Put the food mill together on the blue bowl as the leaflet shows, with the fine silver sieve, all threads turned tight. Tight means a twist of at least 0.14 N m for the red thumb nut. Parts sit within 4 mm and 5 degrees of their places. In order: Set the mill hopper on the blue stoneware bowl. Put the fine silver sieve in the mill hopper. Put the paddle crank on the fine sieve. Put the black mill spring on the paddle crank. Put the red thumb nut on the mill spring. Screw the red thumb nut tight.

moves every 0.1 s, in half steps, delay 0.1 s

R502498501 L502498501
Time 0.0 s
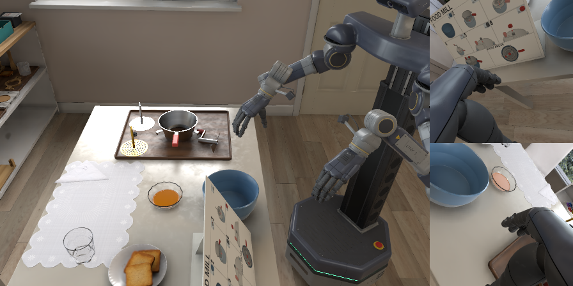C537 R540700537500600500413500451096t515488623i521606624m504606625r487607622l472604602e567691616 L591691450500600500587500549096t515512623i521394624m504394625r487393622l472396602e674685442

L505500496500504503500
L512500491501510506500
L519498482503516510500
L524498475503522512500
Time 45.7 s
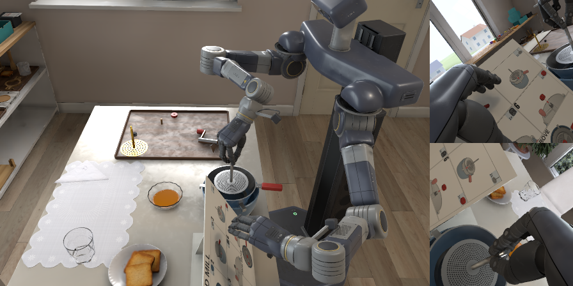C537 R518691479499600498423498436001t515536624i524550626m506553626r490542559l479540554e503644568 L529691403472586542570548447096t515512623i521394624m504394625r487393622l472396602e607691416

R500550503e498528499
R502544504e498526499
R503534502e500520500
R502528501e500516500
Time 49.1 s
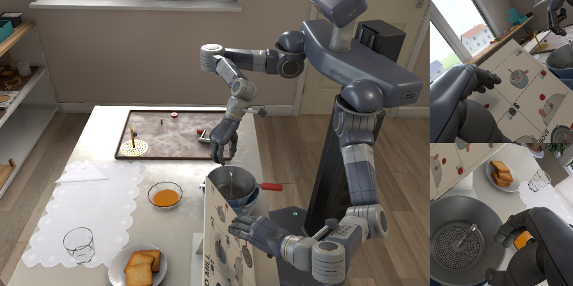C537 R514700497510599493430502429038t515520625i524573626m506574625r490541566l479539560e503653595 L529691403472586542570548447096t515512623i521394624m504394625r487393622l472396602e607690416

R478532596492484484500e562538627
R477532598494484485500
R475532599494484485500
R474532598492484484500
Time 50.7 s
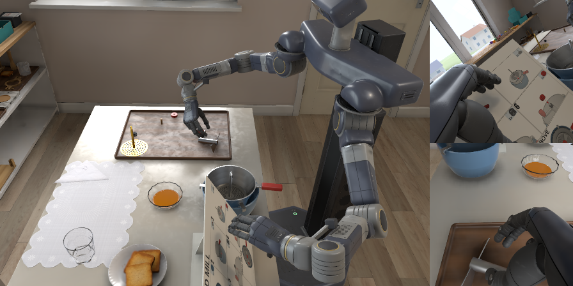C537 R495726572555582487469507405039t515520625i524573626m506574625r490541566l479539560e541678639 L529691403472586541570548447096t515512623i521394624m504394625r487393622l472396602e607690416

R502500504500498500500
hold
hold
hold
hold
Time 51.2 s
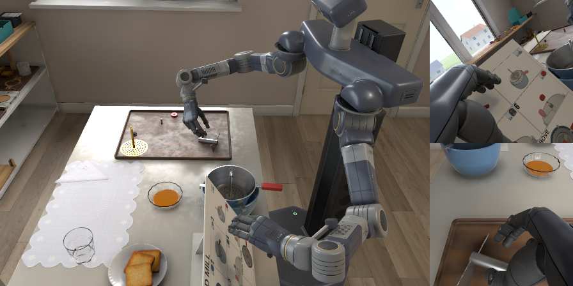C537 R495727574556582488470507405039t515520625i524573626m506574625r490541566l479539560e540678639 L529691403472586541570548447096t515512623i521394624m504394625r487393622l472396602e607690416

R500500500
hold
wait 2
R503512500
R503524500
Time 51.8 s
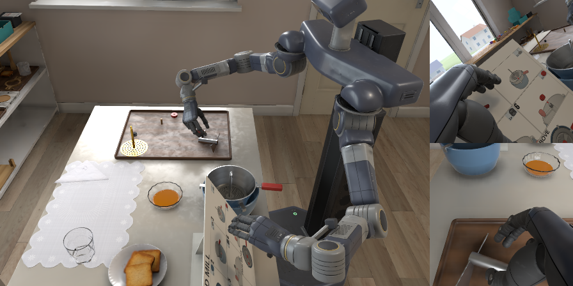C537 R495727574556582488470507405039t515520625i524573626m506574625r490541566l479539560e540678639 L529691403472586541570548447096t515512623i521394624m504394625r487393622l472396602e607690416

R502536501e498510493
R500542503
R500540500500502500500
R502534501
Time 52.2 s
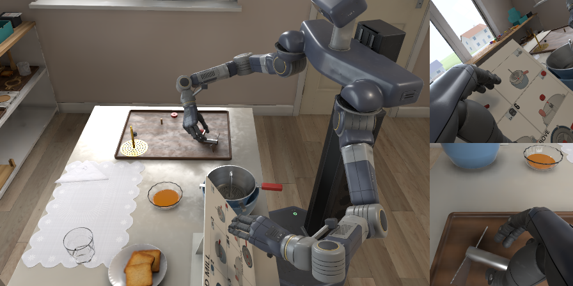C537 R495734574556582488470507405039t515520625i524573626m506574625r490541566l479539560e540681638 L529691403472587541570548447096t515512623i521394624m504394625r487393622l472396602e607690416

R502524501
R502516501
hold
R502504501
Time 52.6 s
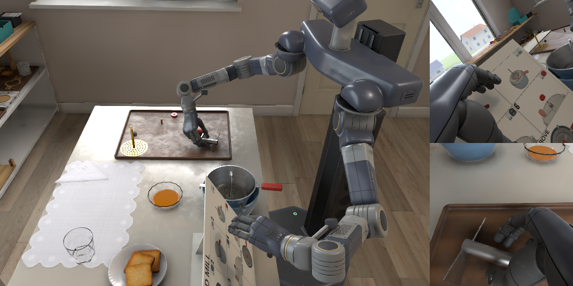C537 R495740573556582488469507405038t515520625i524573626m506573625r490541566l479539560e540684636 L529691403472586541570548447096t515512623i521394624m504394625r487393622l472396602e607690416

hold
Rm500500501
Rt500505500i500495500m500497501
Rt500506500m500496501
Ri500494500m500495500
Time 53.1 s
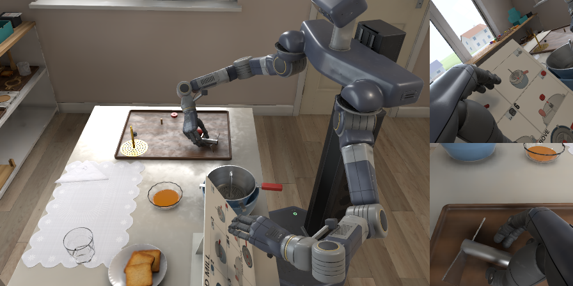C537 R495740573556582487469506405034t515522625i524571626m507572625r490541566l479539560e540684636 L529691403472586542570548447096t515512623i521394624m504394625r487393622l472396602e607690416

Rt500505500i500494500m500495500
Rt500505500i500494500m499495500
Rt500505500i500494500m499495500
Rt500505500i500494500m499495500
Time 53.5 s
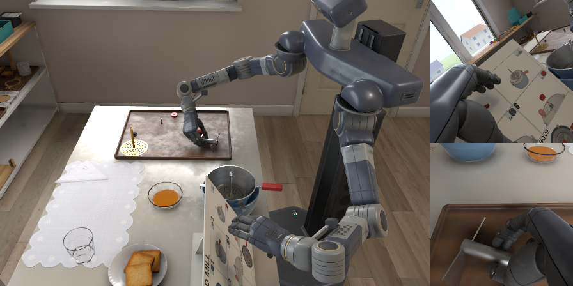C537 R495740573556582487469506405022t515528625i524564626m507568625r490541566l479539560e540684636 L529691403472586542570548447096t515512623i521394624m504394625r487393622l472396602e607690416

Rt500502500i500494500m500495500
Rt500500499i500499499m500495500
Rm500495500
Rt500502499i500498499m499500500
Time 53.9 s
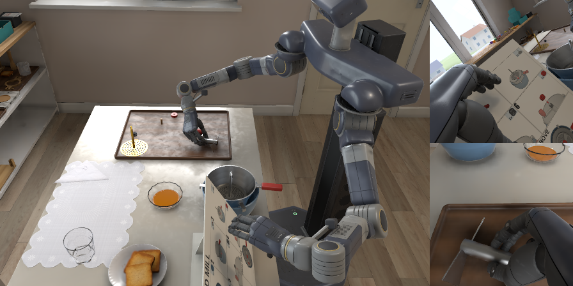C537 R495740573556582487469506405018t515529625i524561626m507563625r490541566l479539560e540684636 L529691403472586542570548447096t515512623i521394624m504394625r487393622l472396602e607690416

Rt501511498i499493499m499498499r500500499l500500499
Rt501519495i498489497m499495497r500500497l500500497
Rt502524492i498487496m500491496
R502498501r500500497
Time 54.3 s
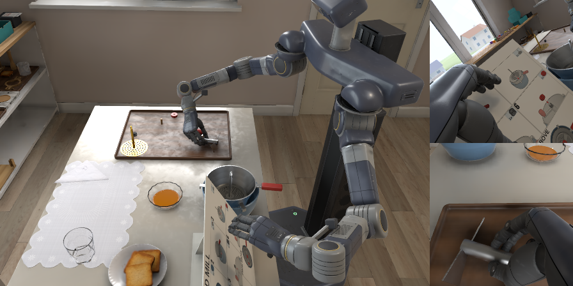C537 R495740573556582488469507405015t515531624i524560626m506562625r490541564l479539558e540684636 L529691403472586541570548447096t515512623i521394624m504394625r487393622l472396602e607690416

R502482501t501521493r500500497l501501497
R502460501i497487495e497478510
R501438496501500506500t502515496i498491497m499494498r500500497e500468517
R501424488503500512500t504515496r500500497l500500498e503466520
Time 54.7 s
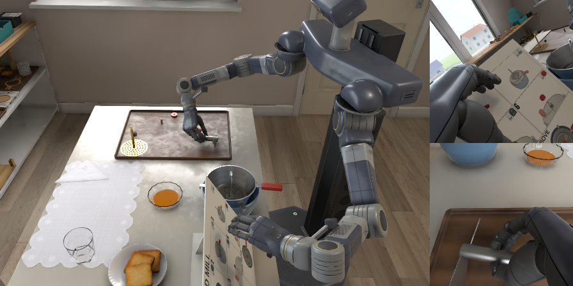C537 R495735573555582488469507405014t513531624i524558625m507562625r490540561l479540555e540682637 L529691403472587541570548447096t515512623i521394624m504394625r487393622l472396602e607690416

R500420480503502522500t505517495m499493497l500500498e507466520
R499422472504502531500t506519494i498491497m499492497r499501497l500500498
R498426466505502534500t505521493i497490496m499491496l500501498
R498428466505502534500t505522492i497489496
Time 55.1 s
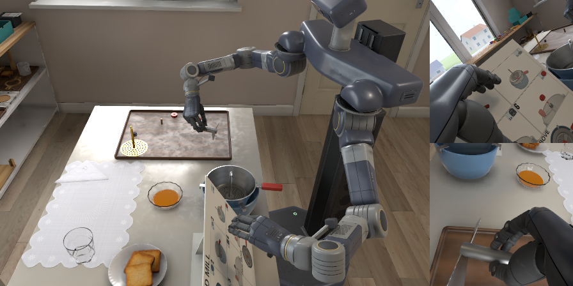C537 R494718568539592490467504406014t514531624i524558625m506562625r490541557l479540553e543674642 L529691403472586541570548447096t515512623i521394624m504394625r487393622l472396602e607690416

R502432464505500534500r500501499l500501499e502468511
R506438459505500534500m500492497r500502499e497460510
R509444452506502535500
R512450444508502533500
